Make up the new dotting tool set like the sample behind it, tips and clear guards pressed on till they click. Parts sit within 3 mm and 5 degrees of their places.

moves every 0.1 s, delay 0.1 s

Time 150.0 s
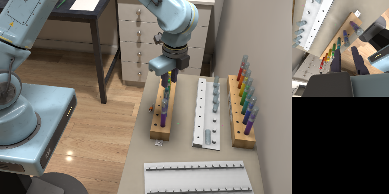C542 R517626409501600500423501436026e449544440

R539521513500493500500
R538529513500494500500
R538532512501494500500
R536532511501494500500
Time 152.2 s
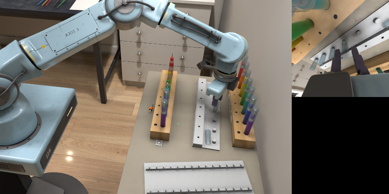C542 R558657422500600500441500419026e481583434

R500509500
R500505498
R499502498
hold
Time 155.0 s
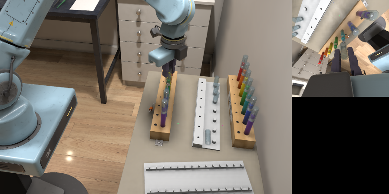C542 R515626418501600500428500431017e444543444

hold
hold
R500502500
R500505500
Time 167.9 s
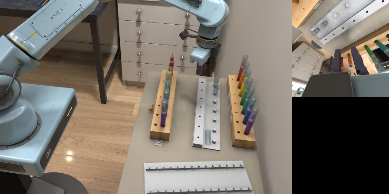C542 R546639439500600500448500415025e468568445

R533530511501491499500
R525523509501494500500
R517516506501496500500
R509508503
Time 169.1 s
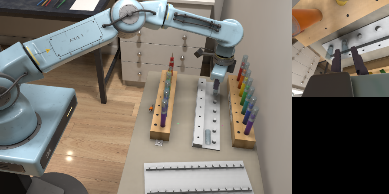C542 R562658444500600500460500408025e483592437

R499510500
R499505499e498503504
R499501498
hold
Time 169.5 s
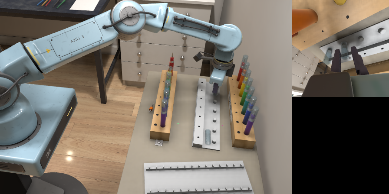C542 R562661444500600500460500408025e483593438

hold
R500500500500500500475
hold
hold
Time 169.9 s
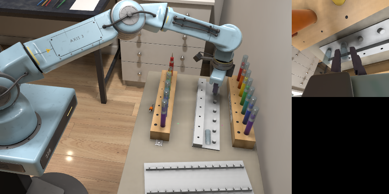C542 R562661444500600500460500408018e482593438

hold
hold
hold
R500489500
R500477500
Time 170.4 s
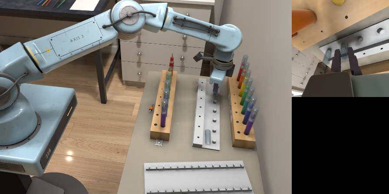C542 R562661444500600500460500408017e482593438

R499465500
R497459500500501500500
R489455499500503500500
R479457499500505500500
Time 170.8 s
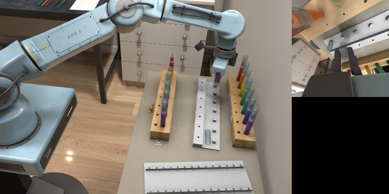C542 R561647444500600501460500408017e481585437

R467463498500507500500e468457518
R458469496499509501500
R452476495499511501500
R449482495499512500500
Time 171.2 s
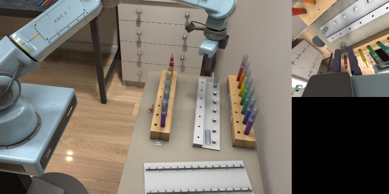C542 R545629442500600501448501414017e462562446

R448490495499512500500
R450496495499511501500e459475514
R461499496500509501500
R474500498500506501500
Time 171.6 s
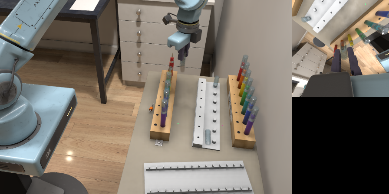C542 R525625440500600501436501423017e448552450

R487500498
R496500499499501500500
hold
hold
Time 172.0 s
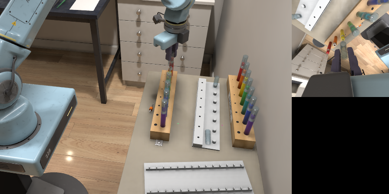C542 R518625440500600500432500427017e442548452

R500502501
R499505501
R499509501
R500510500
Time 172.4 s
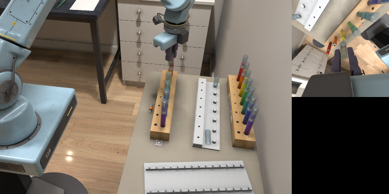C542 R518626440500600500431500427017e442549452

R501511500
R500511500
R500510500
R500509500
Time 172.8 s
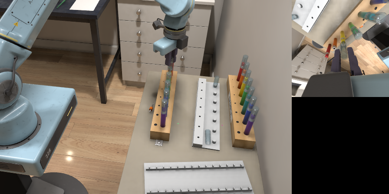C542 R518631440500600500431500427017e444551453

R500508500
R500508500
R500510500
R500511500
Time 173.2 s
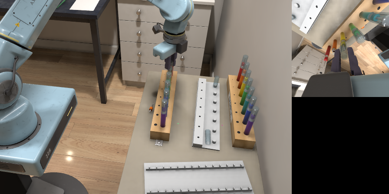C542 R518635440500600500432500427017e445552454

R500509500
R500506500
R500505500
hold
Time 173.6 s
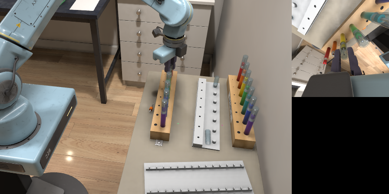C542 R518638440500600500431500427017e446554455

R500503500
R500501500
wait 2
R500501501500500500510
R501501502500500500509
hold
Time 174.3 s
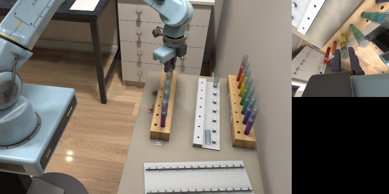C542 R518638440500600500431500427027e446554455

hold
hold
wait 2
R500491500e497498500
R501481500e495494498
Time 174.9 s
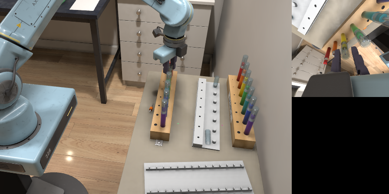C542 R518638440500600500431500427026e445554455

R502473500e494490495
R506470502
R520477507499498498500
R535491511498497497500
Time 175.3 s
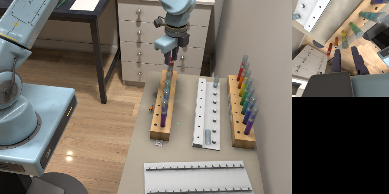C542 R520626441500600500432500427026e445551452

R542509514497497497500
R541522514497497497500
R539529513498497497500
R538532512499497497500
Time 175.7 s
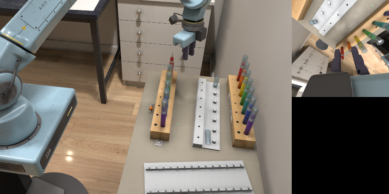C542 R538630447505600495436500424026e458565453

R538533512498497496500
R537533513498497496500
R537532512498498497500
R534529510499498497500
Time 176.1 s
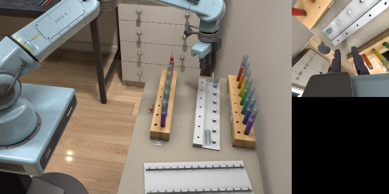C542 R552642452509599493439500421026e468578452

R525523508499498497500
R517516506
R509507503
hold
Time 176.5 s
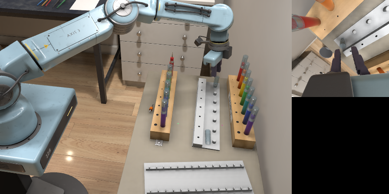C542 R564652455512599490441500420026e478594446

hold
R500501500
hold
hold
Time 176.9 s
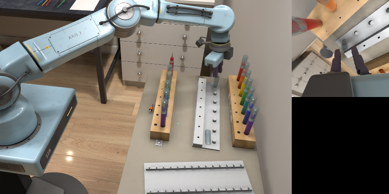C542 R565653455512599491441500420026e479595445

R500506500
R500512500
R500515500
R500514500
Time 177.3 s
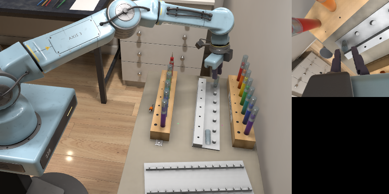C542 R565656455512599491441500420026e479597446

R500512499
R500509499e499507503
R499505499
R499502499
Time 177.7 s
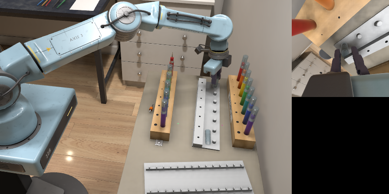C542 R565661455512599491441500420026e479599447

hold
hold
R500500500500499500474
hold
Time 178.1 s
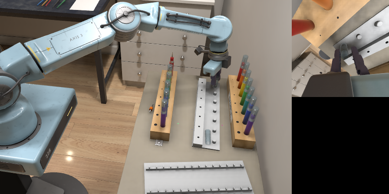C542 R564661455512599491441500419026e479599447

hold
hold
hold
hold
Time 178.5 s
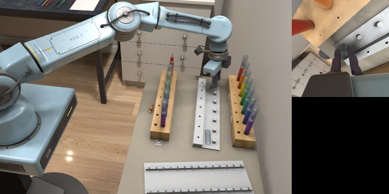C542 R564661455512599491441500419017e479599447

R500489500
R500477500
R499465501
R497459501
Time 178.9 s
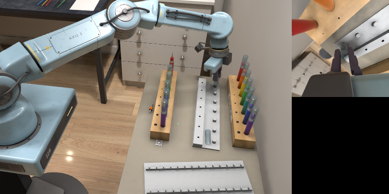C542 R564656455513599491441500419017e478596446

R489455502
R479457503
R467462506
R458470507e458460525
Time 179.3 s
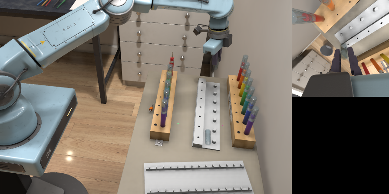C542 R559638456513599491441501419017e473583448

R452477508
R450483508499500500500
R449489507
R450495508
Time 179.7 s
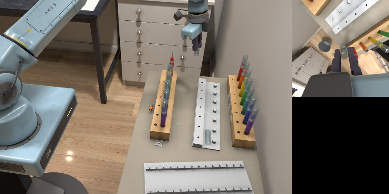C542 R540627459513599492441501419017e453565458

R461499506e464484512
R473500504
R487501502
R496500501
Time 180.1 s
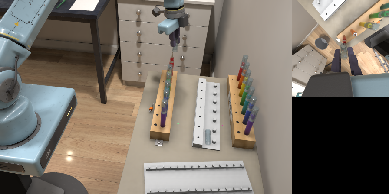C542 R522626462513599491441501419017e436557464

hold
hold
R500502500
R501505500
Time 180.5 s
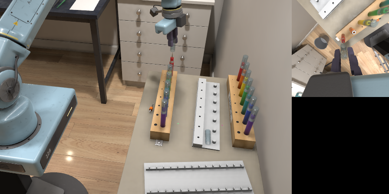C542 R521626462513599491441500419017e436557464

R501508500
R500510500
R500511500
R500512500
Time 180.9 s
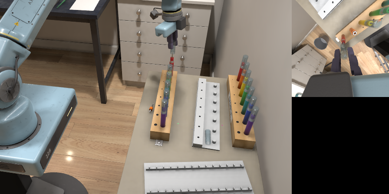C542 R521629462513599491441500419017e437558464

R500511500
R500509500
R500507500
R500508500
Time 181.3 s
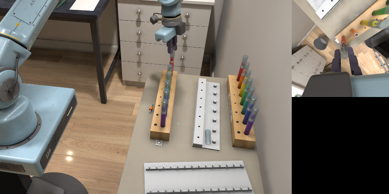C542 R522633462513599491441500419017e437560465

R500510500
R500511500
R500509500
R500507500
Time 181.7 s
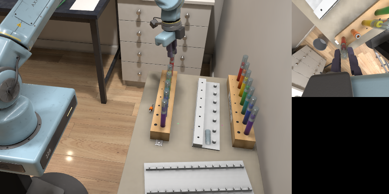C542 R522637462513599491441500419017e438561466

hold
hold
R500503500
R500501500
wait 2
R501501501500500500510
R501501502500500500508
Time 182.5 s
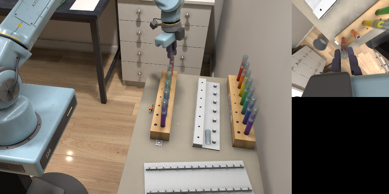C542 R522638462513599491441500419017e438562466

hold
R500499501
hold
hold
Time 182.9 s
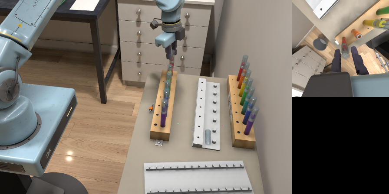C542 R522638462513599491441500419025e438562466

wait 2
R500490500
R500479500500500500526
R499471498e493488495
R496470494500498499500e490485494
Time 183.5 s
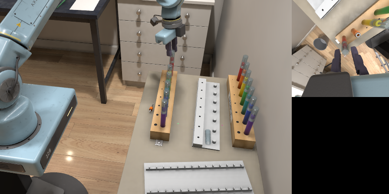C542 R522632462513599491441500419031e437558465

R488481481499494497500
R480497467498490496500
R477515463497489496500
R478528464497489496500
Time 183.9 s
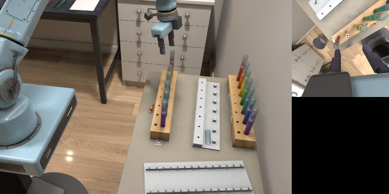C542 R517626454517598491448501415051e431551461

R480535466497489496500
R480534467498490496500
R482535471498492496500e508492487
R485536476499493496500e516496486
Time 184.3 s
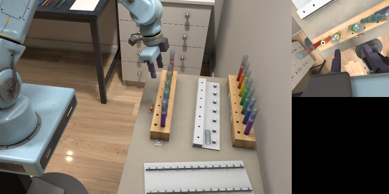C542 R507640439525596491463501407051e429545456

R489539482499494498500e524500485
R493537488499497499500e529503484
R496530495e526505487
R498522498e520505490
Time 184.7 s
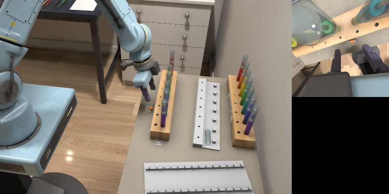C542 R502656431529595491471500404051e439544449

R500512499e512504494
R500504500e504501498
hold
hold
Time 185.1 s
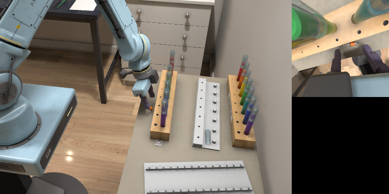C542 R502662430529595491470500404051e445546446

R503506498
R504512496500501500500
R504514496
R503511498
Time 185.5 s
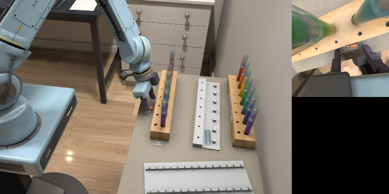C542 R503665429529595490470500405051e448547445

R502506498
hold
hold
hold
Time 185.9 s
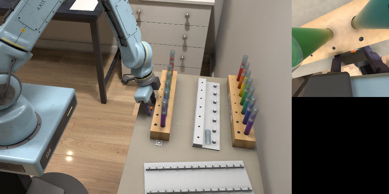C542 R503668428529595490470500405051e452548442

R500501500500500500460
R500501500500500500460
R500500500500500500460
R500500500500500500490
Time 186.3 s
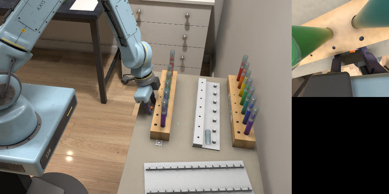C542 R503668428529595490470500405045e452548442

R500500500500500500490
R500500499500500500490
hold
hold
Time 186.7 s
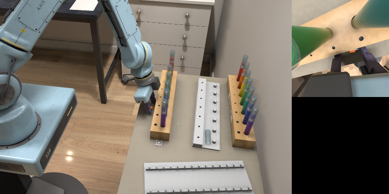C542 R503668428529595490470500405044e452548442

hold
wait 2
R497492501e488497509
R494482502e475495518
R490471504499499502500e464493525
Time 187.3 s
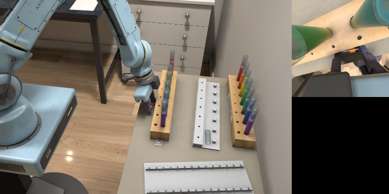C542 R503666428529595491470500405044e450547443

R489464504499500504500e458492525
R491459507498501507500e459494523
R496458510498502509500e467498518
R504460513497504511500e482502513
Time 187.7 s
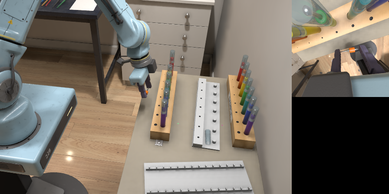C542 R499649431522597489469496405044e434544453

R511463515497505513500e500502502
R517463517497506515500e515498489
R520462518497507516500e526497480
R526466521498506514500e533504483
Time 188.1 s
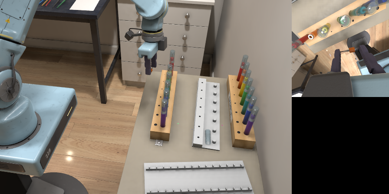C542 R505630439497599484463484409044e434543452

R533472524500504511500
R539483526502501507500
R543495527504497503500
R546506526506495499500
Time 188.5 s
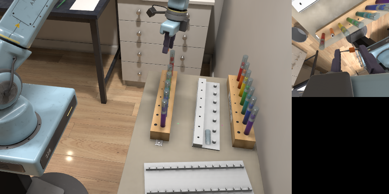C542 R521622450486598485463481409044e450552449

R547514525507494495500
R548517524507493493500
R548518524507493492500
R547520523508494492500
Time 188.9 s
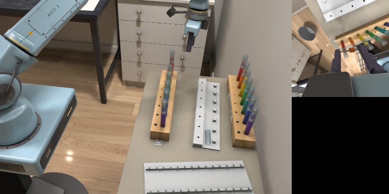C542 R538627460494599491470490405044e461562448

R544522520508494493500
R535528512506494494500
R522535501504495497500
R507536493
